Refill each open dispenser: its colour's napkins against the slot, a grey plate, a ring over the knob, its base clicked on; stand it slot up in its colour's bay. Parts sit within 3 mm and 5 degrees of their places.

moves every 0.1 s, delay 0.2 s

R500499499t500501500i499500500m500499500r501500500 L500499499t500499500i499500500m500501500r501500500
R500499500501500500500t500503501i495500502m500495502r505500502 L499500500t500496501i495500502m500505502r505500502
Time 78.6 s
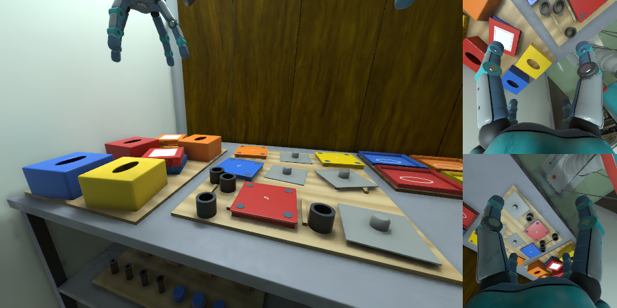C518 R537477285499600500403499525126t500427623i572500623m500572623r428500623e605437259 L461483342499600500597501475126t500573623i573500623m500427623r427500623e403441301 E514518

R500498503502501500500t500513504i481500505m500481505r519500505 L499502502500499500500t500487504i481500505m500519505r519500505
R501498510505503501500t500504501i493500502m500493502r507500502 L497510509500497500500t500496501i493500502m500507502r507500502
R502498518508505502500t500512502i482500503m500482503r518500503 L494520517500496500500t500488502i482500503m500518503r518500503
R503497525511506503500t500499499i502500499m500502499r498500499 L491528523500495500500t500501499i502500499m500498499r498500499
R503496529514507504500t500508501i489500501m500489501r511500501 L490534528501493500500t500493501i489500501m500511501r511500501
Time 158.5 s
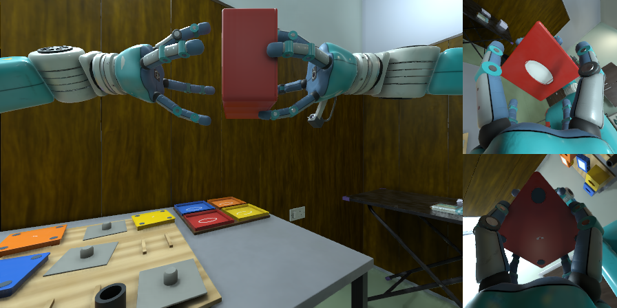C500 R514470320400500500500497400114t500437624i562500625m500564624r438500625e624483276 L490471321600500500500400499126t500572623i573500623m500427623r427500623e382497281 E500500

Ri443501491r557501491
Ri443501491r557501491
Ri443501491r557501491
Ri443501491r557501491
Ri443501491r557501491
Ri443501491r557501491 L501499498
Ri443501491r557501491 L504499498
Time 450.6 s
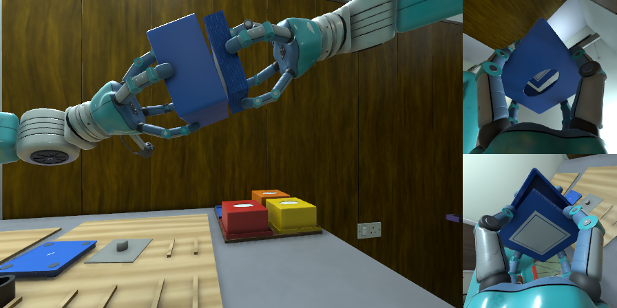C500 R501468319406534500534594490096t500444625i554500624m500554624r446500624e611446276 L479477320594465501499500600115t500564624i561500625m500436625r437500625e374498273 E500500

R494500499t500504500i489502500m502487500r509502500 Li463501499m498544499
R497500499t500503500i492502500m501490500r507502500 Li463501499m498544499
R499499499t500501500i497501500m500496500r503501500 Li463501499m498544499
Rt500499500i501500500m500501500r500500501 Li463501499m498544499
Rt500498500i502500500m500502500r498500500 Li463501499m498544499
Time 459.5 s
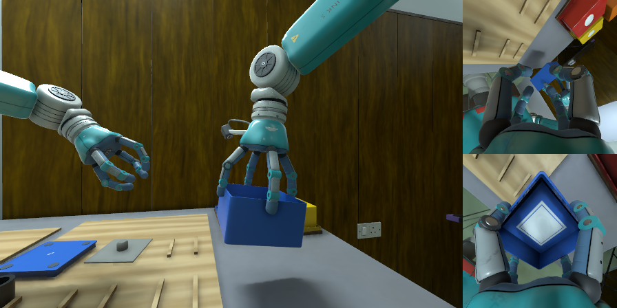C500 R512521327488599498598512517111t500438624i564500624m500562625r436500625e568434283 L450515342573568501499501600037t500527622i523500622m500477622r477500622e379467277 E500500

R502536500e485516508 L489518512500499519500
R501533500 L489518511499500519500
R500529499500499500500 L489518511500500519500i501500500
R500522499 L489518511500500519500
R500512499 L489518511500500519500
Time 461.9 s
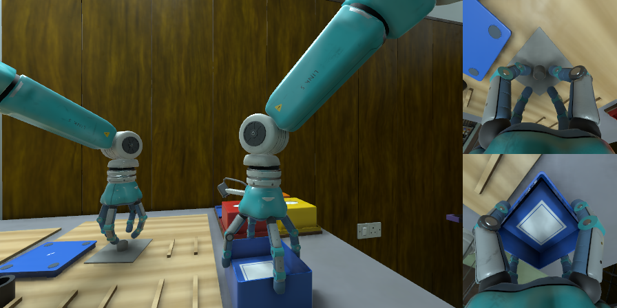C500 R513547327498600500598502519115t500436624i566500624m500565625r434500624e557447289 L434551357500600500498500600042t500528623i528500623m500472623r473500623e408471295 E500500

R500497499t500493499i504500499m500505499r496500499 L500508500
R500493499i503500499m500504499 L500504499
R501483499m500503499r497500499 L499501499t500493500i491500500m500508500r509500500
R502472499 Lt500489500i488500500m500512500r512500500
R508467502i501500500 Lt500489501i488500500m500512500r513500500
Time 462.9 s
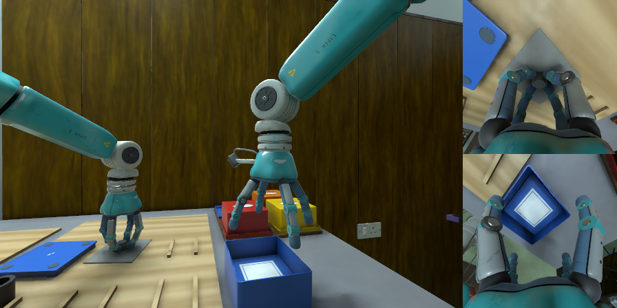C500 R521531331499600500598501519126t500427623i573500623m500572624r427500623e565439286 L433556358498600500498500600020t500516625i517500624m500483625r483500624e409474295 E500500

R545497505e538504497 Lt500481488i472500481m500528481r528500481
R546498501e538505495
R547498499500500499500e540505492 L500498499r528500482
R547498496e538503489
R547498492e540505486
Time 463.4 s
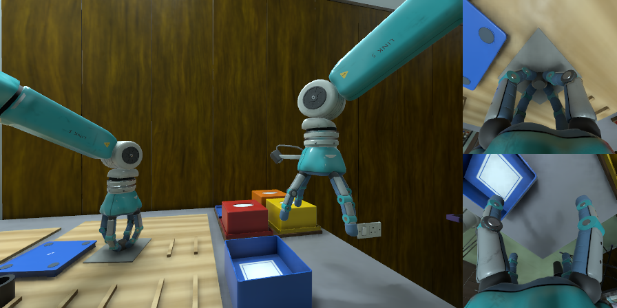C500 R545530335499600500598501519126t500427623i572500623m500572624r427500623e586441285 L433556357498600500498500600018t500515622i516500623m500484623r485500623e409474295 E500500

R548498488e541506483
R546498486e538505480
R541498486e535507480
R531499488
R519499491
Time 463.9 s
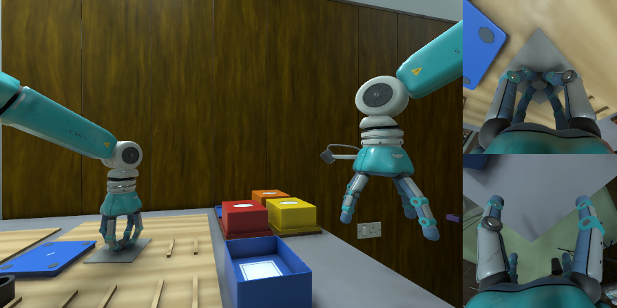C500 R571529331499600500598501519126t500427623i572500623m500572623r427500623e608444276 L433556357498600500498500600018t500515622i516500623m500484623r485500623e409474295 E500500

R509498495
hold
hold
hold
L500494499
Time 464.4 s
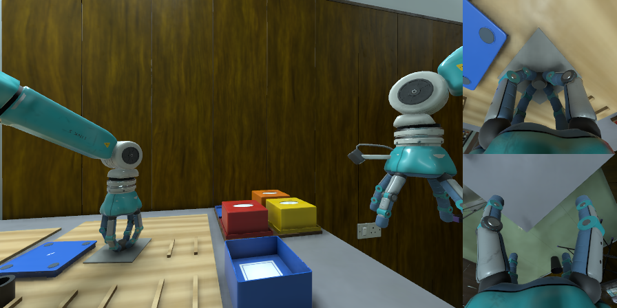C500 R581529327499600500598501519126t500427623i572500623m500572624r427500623e616445271 L433556357498600500498500600018t500515622i516500623m500484623r485500623e409474295 E500500

L502487498
L509476496500499500500
L517468492
L530471487500499500500e509476498
L541478483499498500500e516479499
L547485481499497499500e519483500
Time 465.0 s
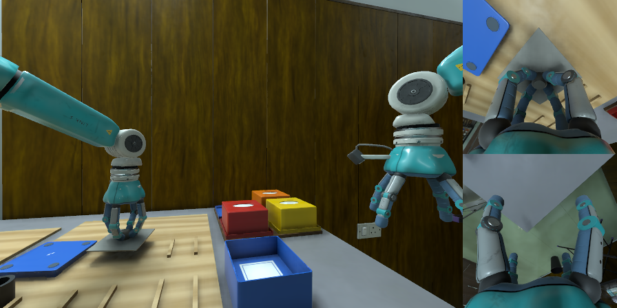C500 R581529327499600500598501519126t500427623i572500623m500572624r427500623e616445271 L437548356498600500497500600018t500515622i516500623m500484623r485500623e409467294 E500500

L549488480500497499500
L549489479500497500500
L549489479499498500500
L549489480499498499500
L549489480500497499500
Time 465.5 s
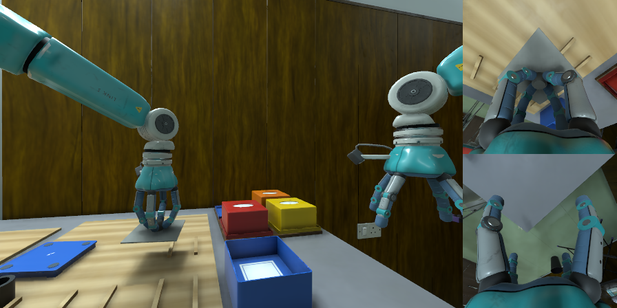C500 R581529327499600500598501519126t500427623i572500623m500572624r427500623e616445271 L462540346499600500492500600018t500515622i516500623m500484623r485500623e420458294 E500500

L550489480500497499500
L550489479500498499500
L549489480500498499500
L549490480500497499500
L548494480500497500500
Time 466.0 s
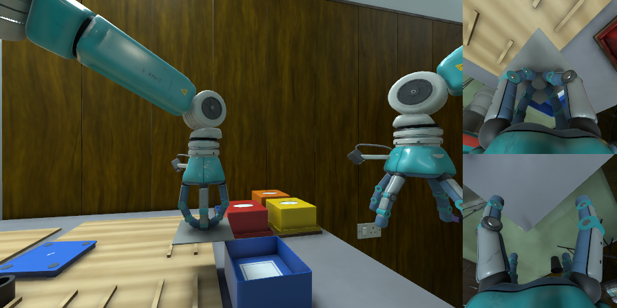C500 R581529327499600500598501519126t500427623i572500623m500572624r427500623e616445271 L489534335500600499487501599018t500515622i516500623m500484623r485500623e436454294 E500500

L545499481500498500500
L536508485500498499500
L525515490
L513513495
L504508498
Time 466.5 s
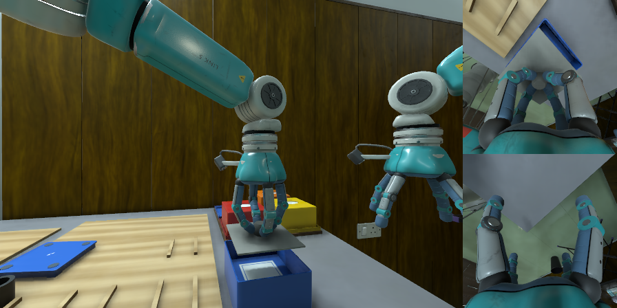C500 R581529327499600500598501519126t500427623i572500623m500572624r427500623e616445271 L514534326501600499482501598018t500515622i516500623m500484623r485500623e454456291 E500500

Lt500483490i472499482r527499482
Li472499482m501528481r527499482
Li472499482m501528481r527499482
Li472499482m501528481r527499482
Li472499482m501528481r527499482
Li472499482m501528481r527499482
Li472499482m501528481r527499482
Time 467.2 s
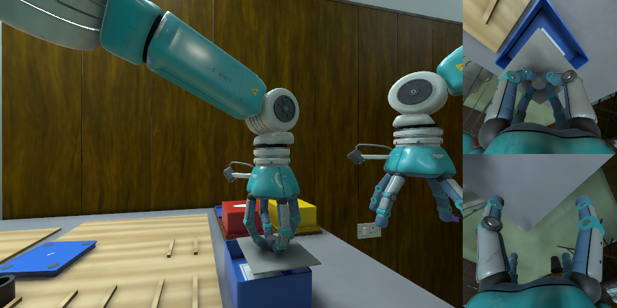C500 R581529327499600500598501519126t500427623i572500623m500572624r427500623e616445271 L517538325501600499482501598018t500515622i516500623m500484623r485500623e458459291 E500500

Li472499482m501528481r527499482
Li472499482m501528481r527499482
L499499500i472499482m501528481r527498482
L497501502i472498482m501528481r527498482
L493503505500499501500i472498482m501528481r527498482
L491505508i472498482m501528481r527498482
L492509508i472498482m501528481r527498482
L494513505i472498482m501528481r527498482
L497514502i472498482m501528481r527498482
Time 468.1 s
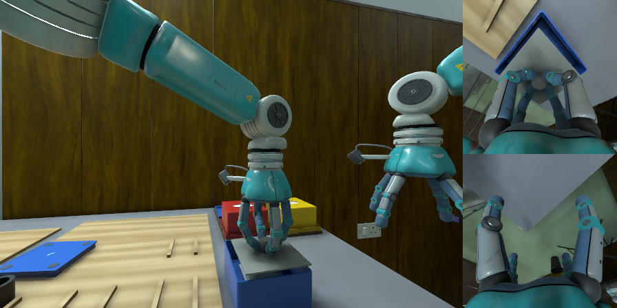C500 R581529327499600500598501519126t500427623i572500623m500572624r427500623e616445271 L515541327501600499481501598018t500515622i516500623m500484623r485500623e457461292 E500500

L499514500i472498482m501528481r527498482
L500514499i472498482m501528481r527498482
L500513499i472498482m501528481r527498482
L500509500i472498482m501528481r527498482
L500505500i472498482m501528481r527498482
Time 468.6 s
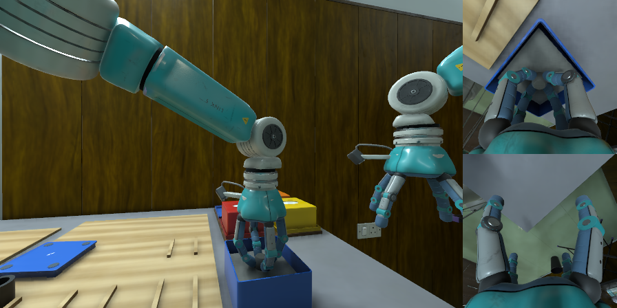C500 R581529327499600500598501519126t500427623i572500623m500572624r427500623e616445271 L513549329501600499481501598018t500515622i516500623m500484623r485500623e457466293 E500500

L500501499i472498482m501528481r527498482
Li472498482m501528481r527498482
Li472498482m501528481r527498482
Li472498482m501528481r527498482
Lt500487493i478498488m501522487r521498488
Lt500495498i492499497m500508497r508499497
Lt500501500i501500500m500499500r499500500
L500499499t500502500i502500500m500498500r498500500
Lt500503500i503500500m500497500r497500500
Lt500504500i504500500m500496500r496500500
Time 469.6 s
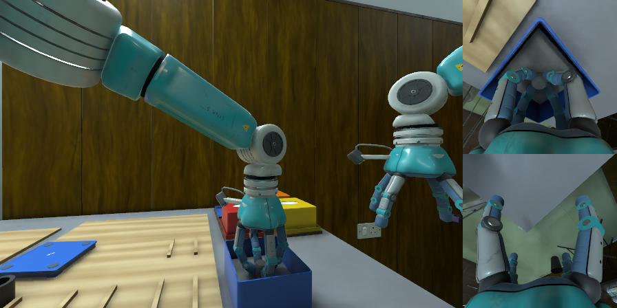C500 R581529327499600500598501519126t500427623i572500623m500572624r427500623e616445271 L513551329500600499481501598020t500516623i517500623m500483623r484500623e457468293 E500500

L500498499t500507500i506500500m500494500r493500500
L500495499t500505500
L500489499
L500478499t500501500
L499467499t500504500i505500500m500496500r496500500
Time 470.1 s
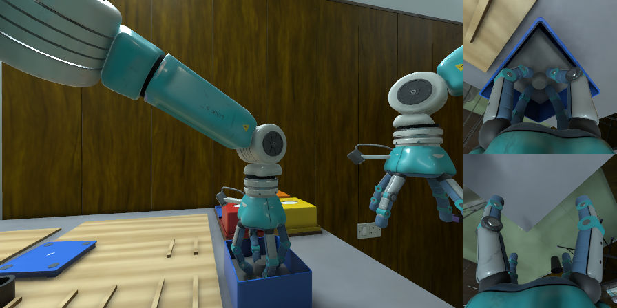C500 R581529327499600500598501519126t500427623i572500623m500572624r427500623e616445271 L513551329501600499481501598033t500523623i523500623m500477623r477500623e457468293 E500500

L497460499t500511501i511500500m500490500r490500500
L493460498500502500500i510500500e492475496
L481469497500505501500t500507500e482474496
L468479496500507501500
L457491496500510500500
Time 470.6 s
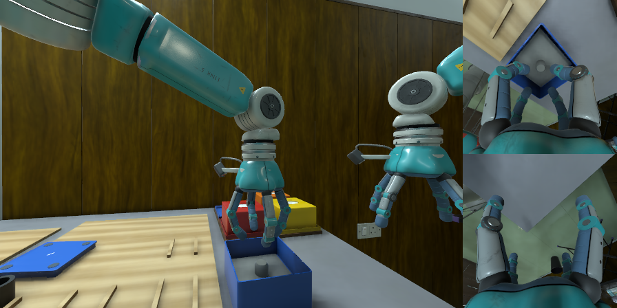C500 R581529327499600500598501519126t500427623i572500623m500572624r427500623e616445271 L512534328501600499483501598050t500532623i532500623m500469623r469500623e454457292 E500500

L451499495500512500500m500499500
L449503494500512500500
L449503494500512500500
L448503494500512500500
L448503494500512500500
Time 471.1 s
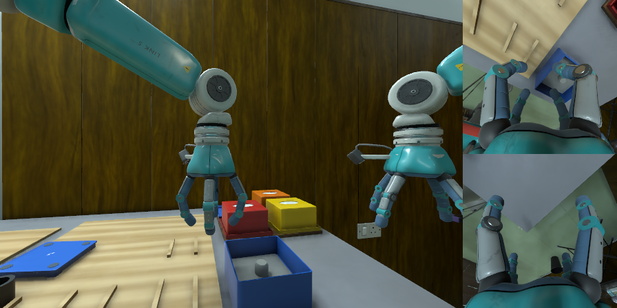C500 R581529327499600500598501519126t500427623i572500623m500572624r427500623e616445271 L489530326500600500501500600056t500535623i535500623m500466623r466500623e432448291 E500500

L449503494500512500500
L449504494500512501500e460498487
L449504495501512501500
L449503495501512500500
L448503494500512500500
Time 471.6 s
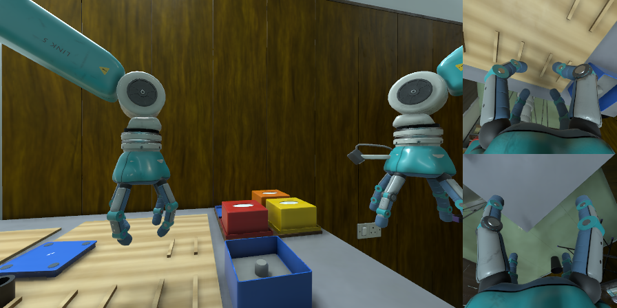C500 R581529327499600500598501519126t500427623i572500623m500572624r427500623e616445271 L457533323500600500527500596056t500535623i535500623m500465623r466500623e403447284 E500500

L448503494500512501500
L449503494500512501500
L449504494500512500500e469505476
L450507495500512500500
L453512495500512501500
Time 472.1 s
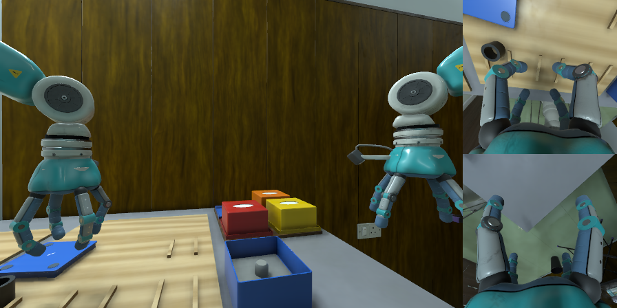C500 R581529327499600500598501519126t500427623i572500623m500572624r427500623e616445271 L432535321500600500546500589056t500535623i535500623m500465623r466500623e385449275 E500500

L462518496500509501500
L473521497500506500500
L485516498500504500500
L495508499
L500502499
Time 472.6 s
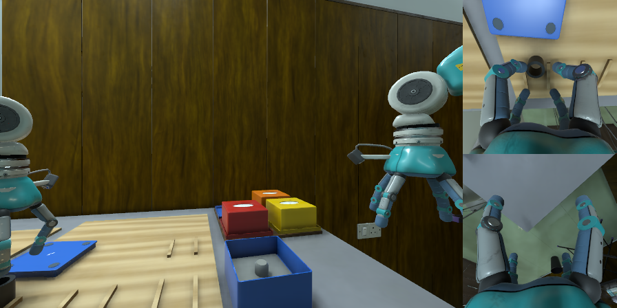C500 R581529327499600500598501519126t500427623i572500623m500572624r427500623e616445271 L409544318500600500562500579056t500535623i535500623m500465623r466500623e374455266 E500500

hold
L500499499
hold
hold
L500500500
L500503500
